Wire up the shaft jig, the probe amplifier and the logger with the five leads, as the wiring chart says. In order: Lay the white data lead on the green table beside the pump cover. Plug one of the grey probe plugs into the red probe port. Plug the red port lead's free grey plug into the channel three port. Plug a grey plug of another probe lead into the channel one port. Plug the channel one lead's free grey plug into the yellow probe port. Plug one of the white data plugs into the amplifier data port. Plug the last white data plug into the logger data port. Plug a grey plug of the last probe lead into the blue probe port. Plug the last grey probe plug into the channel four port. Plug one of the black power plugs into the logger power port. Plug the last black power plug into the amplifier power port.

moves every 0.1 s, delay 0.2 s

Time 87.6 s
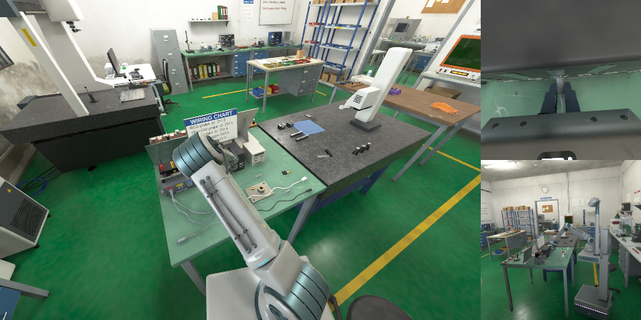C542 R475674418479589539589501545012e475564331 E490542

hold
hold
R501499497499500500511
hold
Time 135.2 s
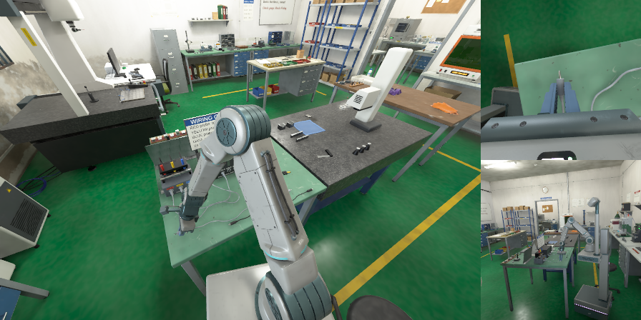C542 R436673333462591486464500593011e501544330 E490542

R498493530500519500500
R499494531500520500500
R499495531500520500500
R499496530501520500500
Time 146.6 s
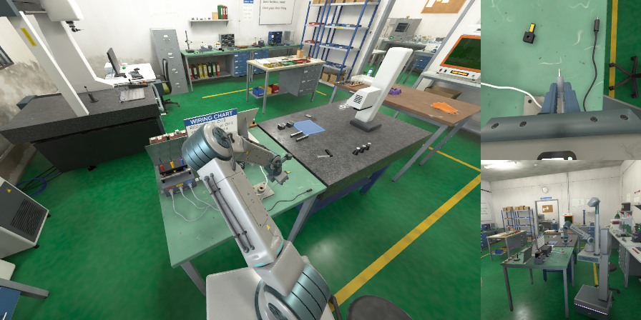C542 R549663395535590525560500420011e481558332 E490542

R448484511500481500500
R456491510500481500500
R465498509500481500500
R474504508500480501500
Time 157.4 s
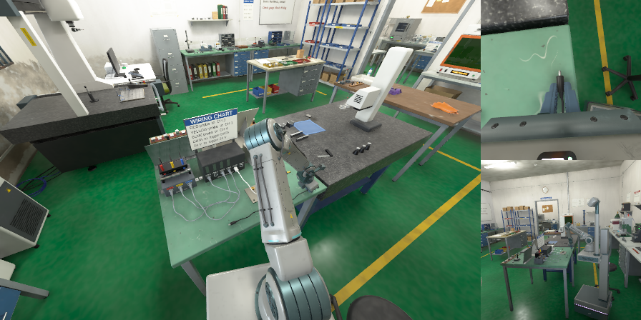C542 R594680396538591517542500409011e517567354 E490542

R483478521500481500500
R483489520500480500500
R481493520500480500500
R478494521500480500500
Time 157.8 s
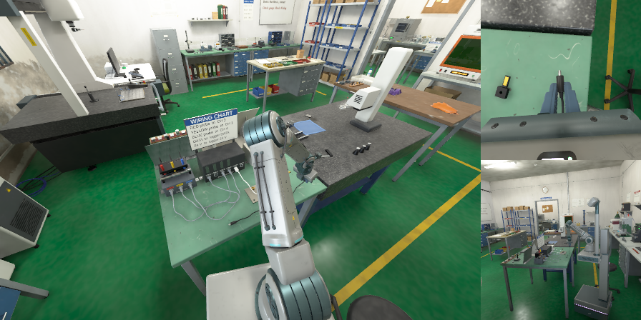C542 R588669403533591526562500421011e517558349 E490542

R477495522500480501500
R477495522500480501500e513492496
R478496521500480501500e513494497
R476497520501479500500e513495497
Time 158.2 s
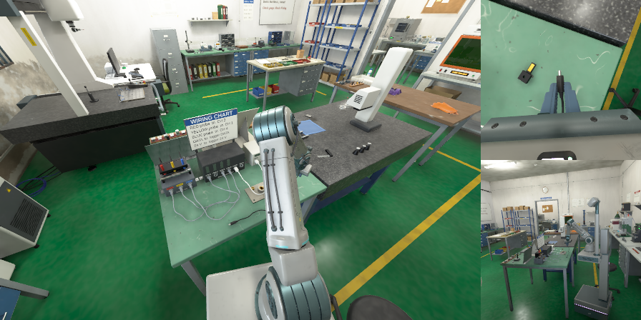C542 R579666412525591534581500442011e522553345 E490542

R476499520501479500500e514497498
R475500520500480501500e513499500
R474501520500480501500
R473502519500480500500
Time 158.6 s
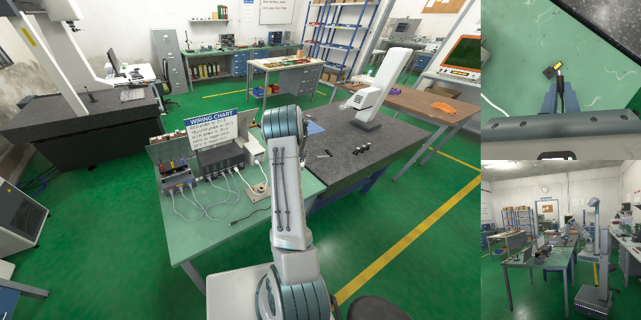C542 R570665420514590540594500467011e527551344 E490542

R474503518500480500500
R473505518500480500500
R473506518500480501500
R473506518501480501500
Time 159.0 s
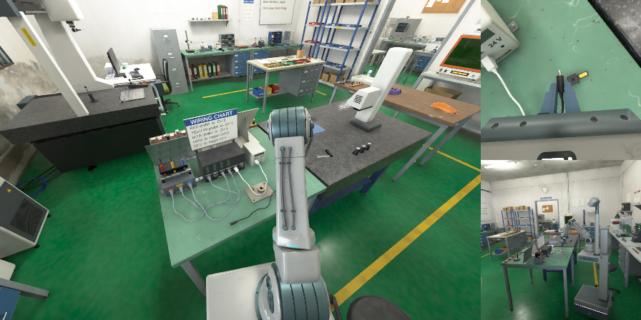C542 R559666428502591542600500495011e531553345 E490542

R473506518501480501500
R473509518500480500500
R472511520500480500500
R475511518500483500500
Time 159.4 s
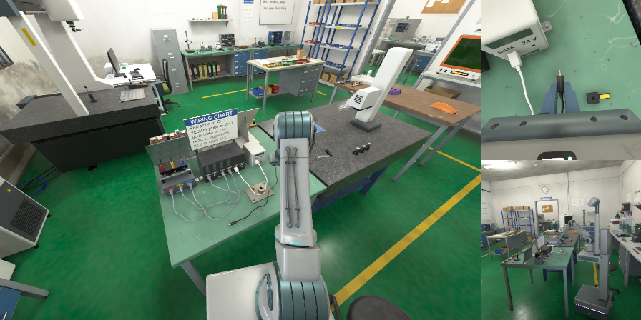C542 R548669435490590542597501523011e535556349 E490542

R481509515500486500500
R488505509500491500500
hold
R499500501
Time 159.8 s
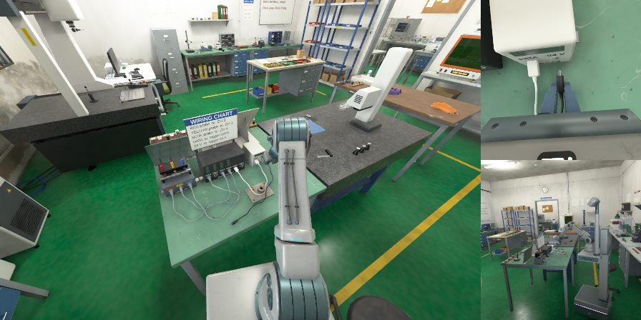C542 R539673442481591538590501544011e536564353 E490542

hold
hold
R498502505
R497503510
R495502512e493510506
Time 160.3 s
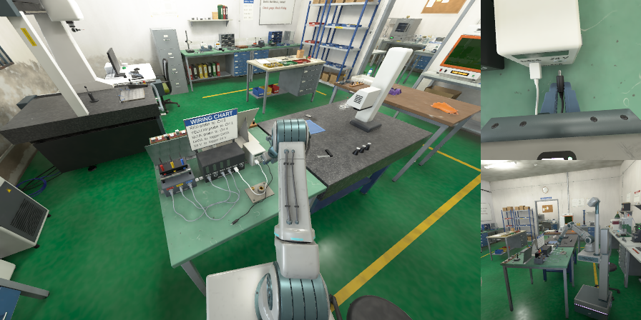C542 R538673442480590538589501546011e536565354 E490542

R496500511e493508505
R495500510e494507504
R495500510e495508504
R494500512501500500500e494508504
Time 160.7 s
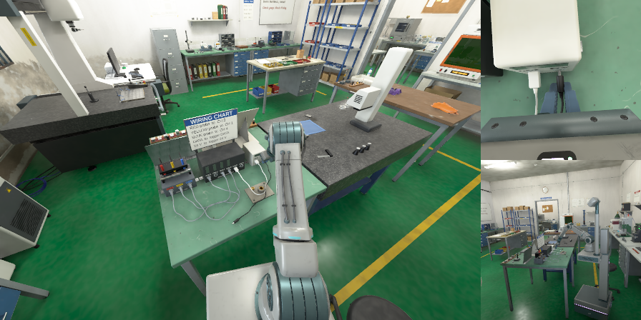C542 R537674446480590538589501546011e534568356 E490542

R493500515
R494501513503501501500
R495500511505501502500
R495500511506500502500
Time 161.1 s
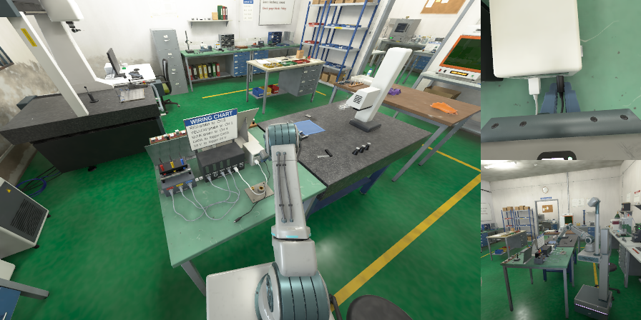C542 R536674449480591536589501546012e531571359 E490542

R494500511
hold
hold
R498500505502500500500
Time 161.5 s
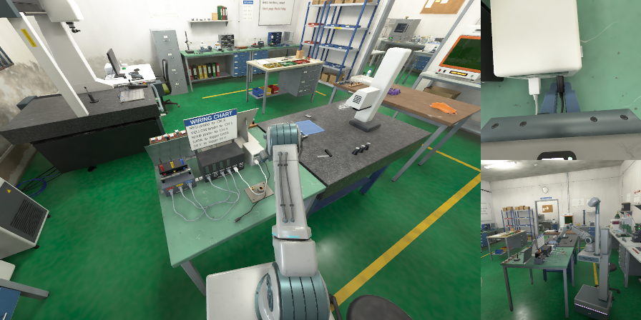C542 R535674450479590538589501546012e532571359 E490542

R500499500500500499500
R501499498
R501500499
R500500499500500501500
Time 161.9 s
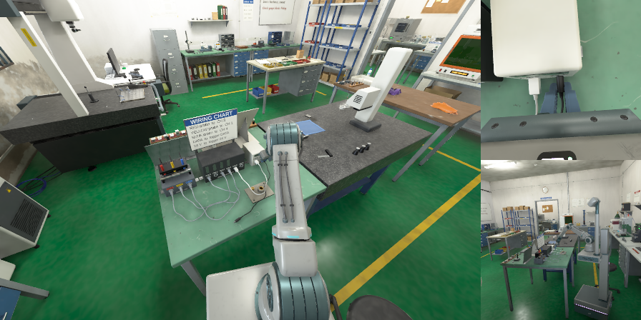C542 R536674449480590538589500546012e532570357 E490542

R501500499
hold
R501500499500500500512
hold
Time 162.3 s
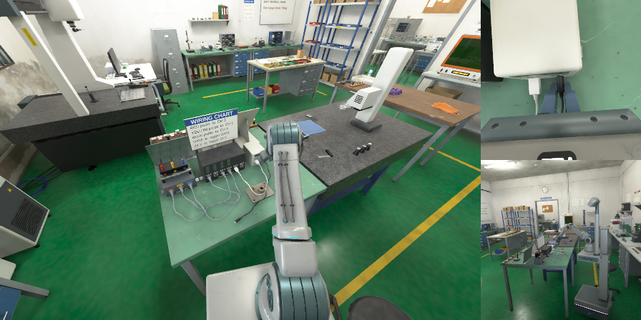C542 R536674448480590538589501545012e533570357 E490542

R501499499
hold
R500494497500498500500
R501483493500495500500
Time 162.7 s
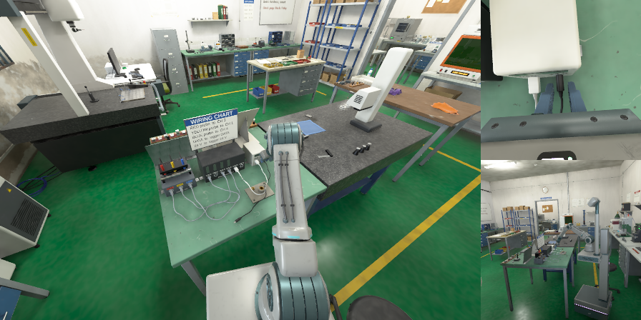C542 R537674448480590538589501545024e533569357 E490542

R500476488500490500500
R498477483500485500500
R495484478500481500500
R495489474500479500500
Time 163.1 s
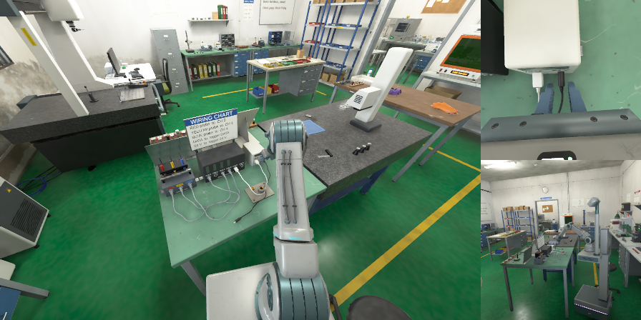C542 R537668446478590537586500551024e535565354 E490542

R493492471499479500500
R491493469499479500500
R488495467500479500503
R486497463500479501500
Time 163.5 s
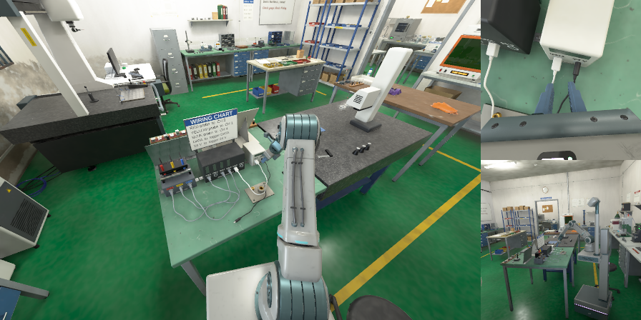C542 R534663436469590530569500573024e540558350 E490542

R485499461500479501500e503486487
R482501458499479500500e500486488
R479503456499479500500e499486488
R479503455500479500500
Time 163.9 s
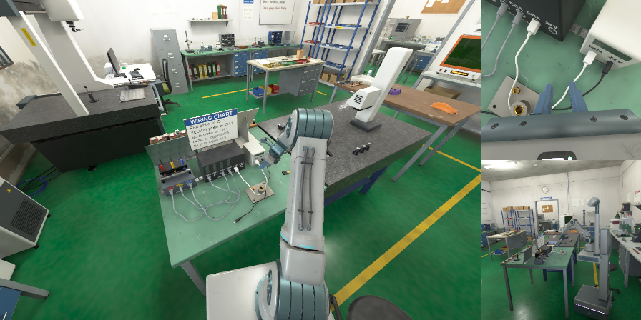C542 R529662421461590520545500589027e543552344 E490542

R479504455500479500500
R479503455500479500500
R479503454499479500500
R479503454499480500500
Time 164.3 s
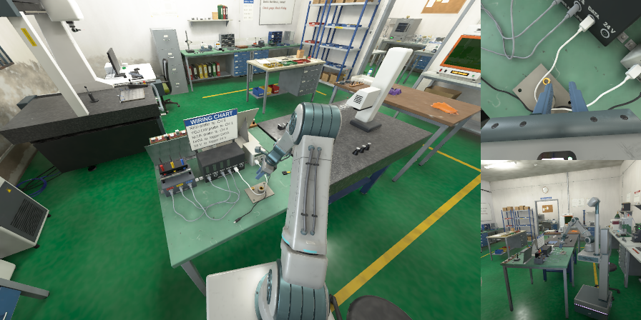C542 R521663403457590508517500599027e543547339 E490542

R479503455500479500500
R479504455500479500500
R480504455500479500500
R480504454499479500500
